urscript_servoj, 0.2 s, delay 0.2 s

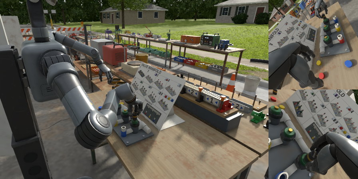R joints 3 64 -39 135 24 -57 41, 443 -173 137, 0 -1 -100, 91 41 -1, 37, tips 16 20 124, 26 74 125, 6 74 124, -13 40 66. L joints 53 102 -71 123 121 -37 -48, 462 297 205, 0 0 -100, -45 89 0, 69, tips 17 -4 124, 27 -89 125, 6 -90 125, -13 -40 66. Torso joints 768. Base. Camera -13 -903 665, 49 78 -39, 85 -53 0
servoj([0.0588, 1.1168, -0.6879, 2.3572, 0.4106, -0.9958, 0.7136]) # right
rq_move(156) # right
set_thumb([0.016, 0.020, 0.124]) # right
set_index([0.026, 0.074, 0.125]) # right
set_middle([0.006, 0.074, 0.124]) # right
set_ring([-0.013, 0.040, 0.066]) # right
servoj([0.9293, 1.7830, -1.2397, 2.1488, 2.1162, -0.6421, -0.8378]) # left
rq_move(72) # left
set_thumb([0.017, -0.004, 0.124]) # left
set_index([0.027, -0.089, 0.125]) # left
set_middle([0.006, -0.090, 0.125]) # left
set_ring([-0.013, -0.040, 0.066]) # left
set_torso([0.768])
set_base([0.000, 0.000, 0.0000])

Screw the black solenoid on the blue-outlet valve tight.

servoj([0.3782, 1.3463, -0.7941, 2.2483, 1.3432, -0.7520, -0.3234]) # right
set_thumb([0.017, 0.019, 0.124]) # right
servoj([0.9297, 1.7840, -1.2396, 2.1500, 2.1154, -0.6422, -0.8367]) # left
set_middle([0.006, -0.089, 0.125]) # left
set_ring([-0.013, -0.041, 0.066]) # left
set_base([0.000, 0.000, 0.0005])
